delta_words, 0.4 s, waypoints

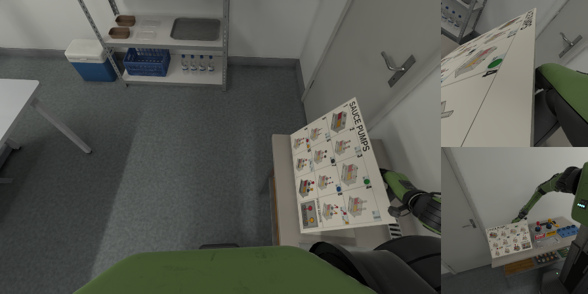R 523 690 233, 3 99 11, 15 -11 98, 61, tips 15 9 125, 24 85 125, 6 85 126, -10 40 66. Base. Camera 875, 0 87 50, 100 0 0

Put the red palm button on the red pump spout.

R right 27 down 63 near 150 tipnear 8 cw 2 tipleft 6 open 1t500500500i500500500m500500500r500500500 B500500500
